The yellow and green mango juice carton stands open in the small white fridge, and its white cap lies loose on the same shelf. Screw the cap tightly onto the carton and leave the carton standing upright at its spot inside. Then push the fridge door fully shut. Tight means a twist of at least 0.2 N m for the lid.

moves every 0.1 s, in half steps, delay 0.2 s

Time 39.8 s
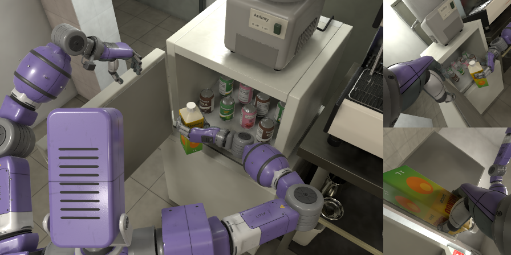C550 R493725444463506593407501463055t516510624i522580625m505580625r488581621e566700346 L442668442511599509420514441044t515483624i521423626m504424626r488424622e381657371

R544552541502540500500 L369550503509500486500e394564469
R545550543500540500500 L385574492507502486500e399574462
R545540545500540500500 L419586480506506488500e415574460
R546532547500540500500 L452580470504508491500
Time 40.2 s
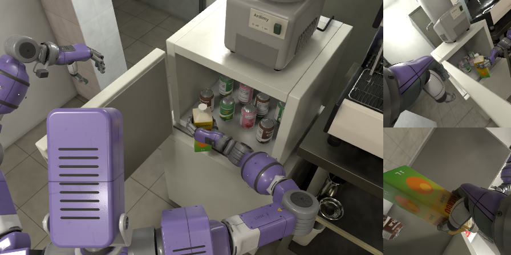C550 R503736454490506599400501490055t516510624i522580625m505580625r488581621e564708346 L414671445521596517422527443044t515483624i521423626m504424626r488424622e359666365

R549514550502540500500 L479560470503508495500
R551510552502540500500 L490548476500508498500
R551498554502540500500 L497522486
R549498552502540500500 L501508494
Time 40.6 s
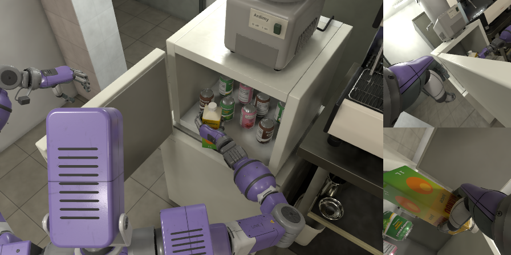C550 R513744464518507598402502518055t516510624i522580625m505580625r488581621e557727345 L403687440528594520422534447044t515483624i521423626m504424626r488424622e344680357

R544496549502538500500
R539498542502532500500
R528504533502524501500
R517512521500516502500
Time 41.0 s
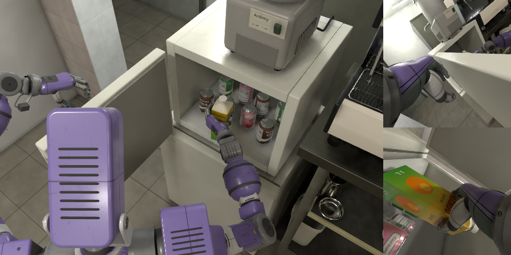C550 R524745474543506590410502543055t516510624i522580625m505580625r488581621e539745348 L402690438528594519421534449044t515483624i521423626m504424626r488424622e343682356

R507516513500510500500
R503512505
R498508500
R498502499
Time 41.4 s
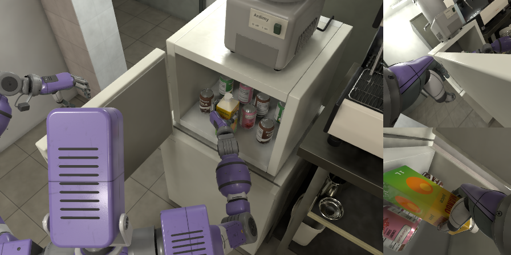C550 R529748479554507584416501554055t516510624i522580625m505580625r488581621e529749352 L402690438528594519421534449044t515483624i521423626m504424626r488424622e343682356

R498502499500500500500
hold
hold
hold
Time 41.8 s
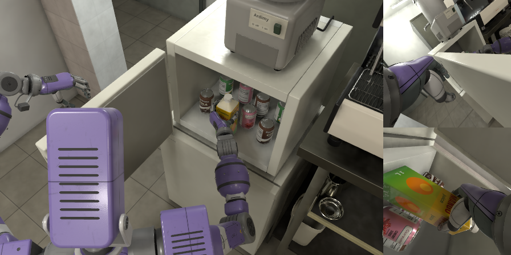C550 R529749479554506584416501554055t515510624i521580625m504580625r488581621e529750352 L402690438528594519421534449044t515483624i521423626m504424626r488424622e343682356

R500498500
hold
hold
hold
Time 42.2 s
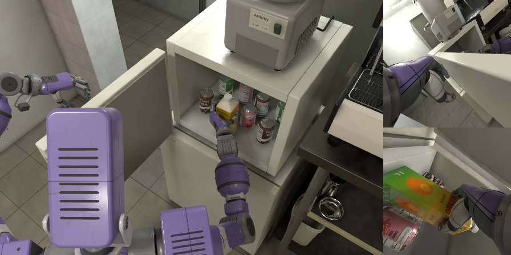C550 R529749479555506584416501555055t514510624i521580625m504580625r488581621e529750352 L402690438528594519421534449044t515483624i521423626m504424626r488424622e343682356

hold
R500500498t499517498i499490499m500495499r500498500
Rt500502500i500499500m500499500r500499500
Rt500499500i500501500m500501500r500501500
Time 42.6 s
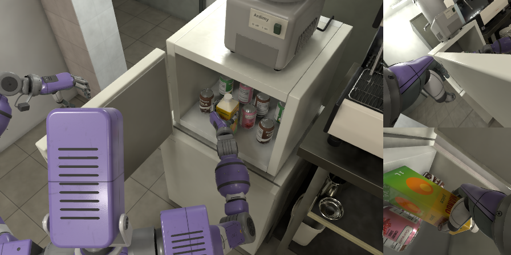C550 R529749479554506584416501555055t514510624i521580625m504580625r488581621e529750352 L402690438528594519421534449044t515483624i521423626m504424626r488424622e343682356

Rt500499500i500502500m500502500r500502500
Rt500499500i500502500m500502500r500503500
Rt500499500i500502500m500502500r500503500
Rt500494500i500509500m500508500r500508500
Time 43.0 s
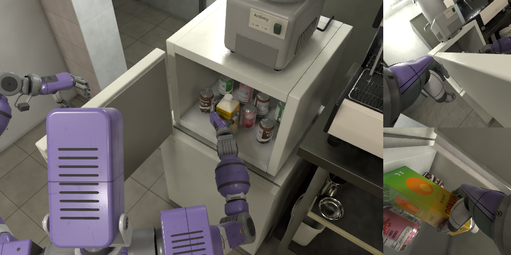C550 R529749479554506584416501554061t515506624i521582625m504582625r487582621e529750352 L402690438528594519421534449044t515483624i521423626m504424626r488424622e343682356

Rt500489500i500513500m500513500r500513500
Rt500485499i500516500m500517500r500513500
Rt500486498i500514499m500516500r500516500
Rt500493499
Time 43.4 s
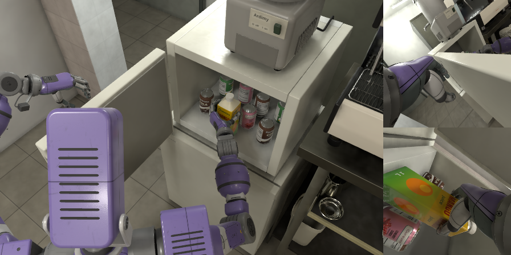C550 R529749479554506584416501554076t515500624i521591625m504590625r487591622e529750352 L402690438528594519421534449044t515483624i521423626m504424626r488424622e343682356

Ri500504499
hold
hold
hold
